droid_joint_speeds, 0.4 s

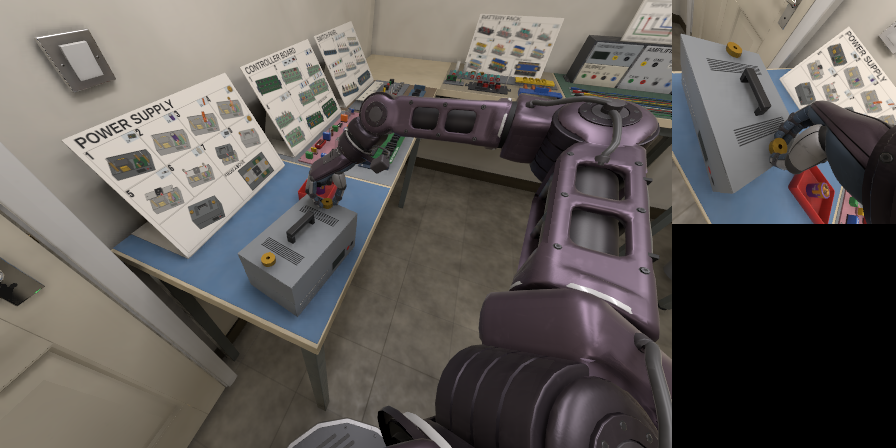R joints 120 66 -123 101 121 -52 -35, 482 -238 129, -1 0 -100, 53 85 -1, 18, tips 12 24 104, 20 53 105, 6 54 105, -8 34 51, -18 33 46. Torso joints 600. Base. Head -31 46. Camera 120 -44 482, 60 -36 -72, -51 -86 0

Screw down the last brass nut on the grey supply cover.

[0.06, 0.06, 0.05, 0.66, -1.77, -0.17, 2.98, 0.98, 0.002, 0.006, -0.004, 0.000, -0.004, -0.001, -0.001, -0.003, -0.001, 0.000, 0.001, -0.007, 0.000, 0.001, -0.003, 0.003, 0.000, 0.000, 0.000, 0.00, 0.00]
